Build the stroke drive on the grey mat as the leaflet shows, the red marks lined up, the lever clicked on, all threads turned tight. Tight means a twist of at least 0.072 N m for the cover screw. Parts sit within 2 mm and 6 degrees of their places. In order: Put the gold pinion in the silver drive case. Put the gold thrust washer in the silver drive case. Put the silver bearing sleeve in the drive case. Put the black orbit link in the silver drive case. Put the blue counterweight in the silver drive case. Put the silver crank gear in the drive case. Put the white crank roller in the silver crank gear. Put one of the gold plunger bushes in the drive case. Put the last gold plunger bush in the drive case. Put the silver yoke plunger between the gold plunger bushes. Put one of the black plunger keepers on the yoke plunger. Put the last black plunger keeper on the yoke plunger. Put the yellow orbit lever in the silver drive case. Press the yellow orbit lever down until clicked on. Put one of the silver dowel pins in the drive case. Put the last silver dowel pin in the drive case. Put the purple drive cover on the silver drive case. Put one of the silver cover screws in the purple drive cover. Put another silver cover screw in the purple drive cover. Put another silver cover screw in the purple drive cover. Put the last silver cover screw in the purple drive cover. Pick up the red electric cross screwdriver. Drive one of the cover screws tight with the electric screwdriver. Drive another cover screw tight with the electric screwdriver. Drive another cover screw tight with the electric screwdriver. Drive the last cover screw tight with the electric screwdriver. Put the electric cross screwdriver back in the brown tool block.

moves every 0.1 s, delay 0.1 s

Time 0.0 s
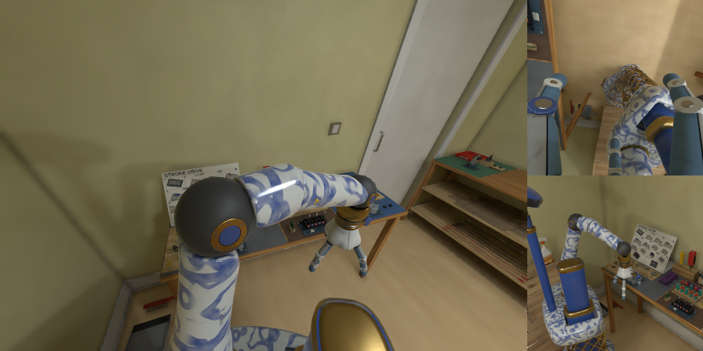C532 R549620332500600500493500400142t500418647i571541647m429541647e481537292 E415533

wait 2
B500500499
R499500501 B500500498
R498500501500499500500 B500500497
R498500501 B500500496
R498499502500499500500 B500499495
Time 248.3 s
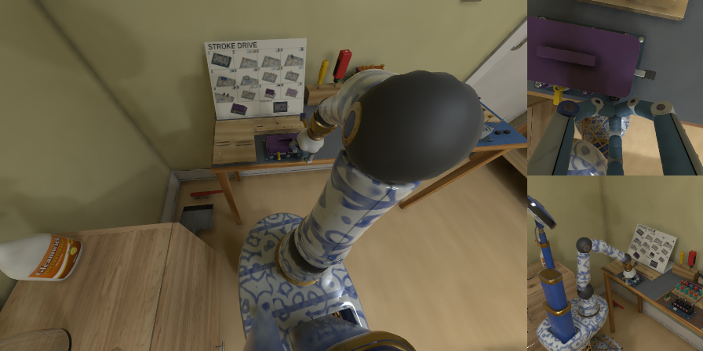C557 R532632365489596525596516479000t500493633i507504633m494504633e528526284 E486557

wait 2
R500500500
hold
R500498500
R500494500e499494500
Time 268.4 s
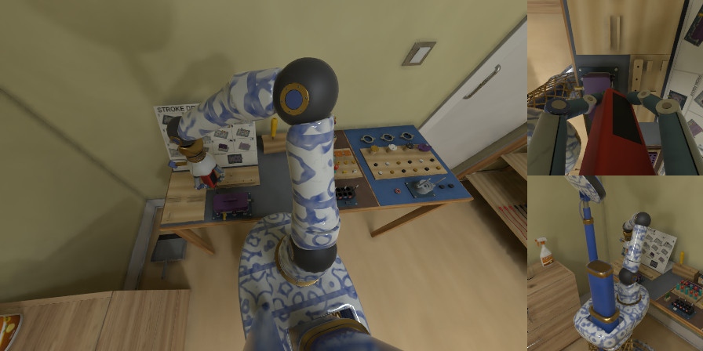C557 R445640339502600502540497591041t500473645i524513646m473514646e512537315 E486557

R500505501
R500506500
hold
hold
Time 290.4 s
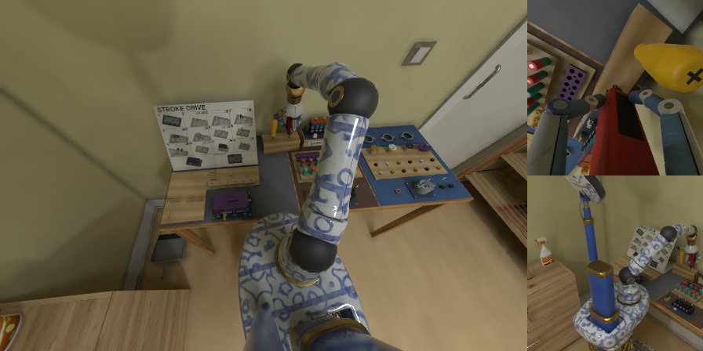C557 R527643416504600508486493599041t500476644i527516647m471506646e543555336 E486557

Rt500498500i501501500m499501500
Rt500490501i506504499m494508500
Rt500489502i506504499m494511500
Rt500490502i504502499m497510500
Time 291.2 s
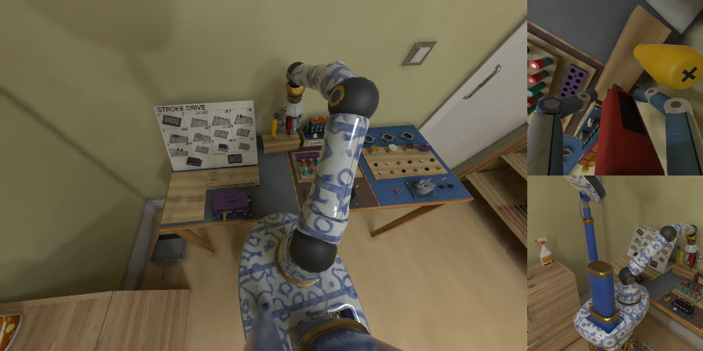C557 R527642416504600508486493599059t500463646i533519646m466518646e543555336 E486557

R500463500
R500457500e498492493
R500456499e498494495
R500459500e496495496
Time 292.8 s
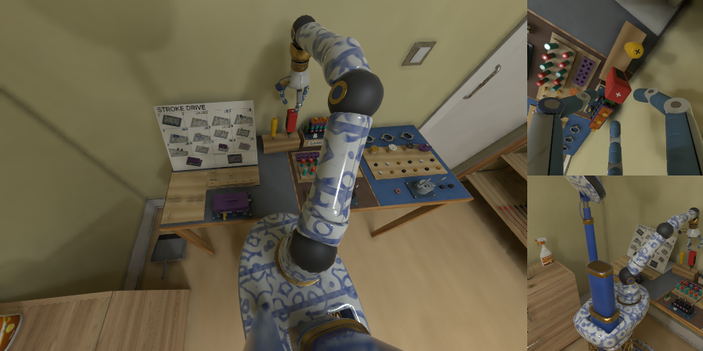C557 R527612416504600508486493599060t500462646i533519646m467519647e541549331 E486557

hold
hold
hold
hold
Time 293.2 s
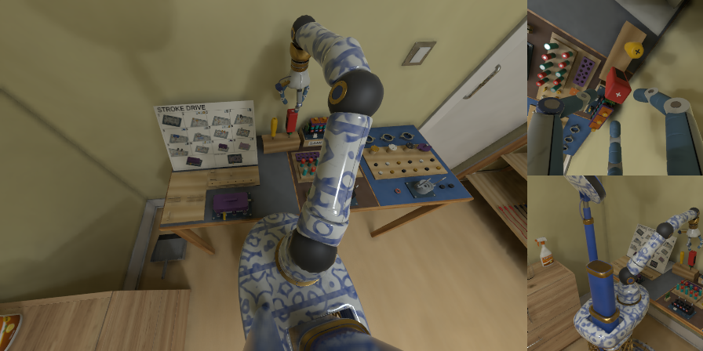C557 R527612416504600508486493599060t500462646i533519646m467519647e541549331 E486557

done
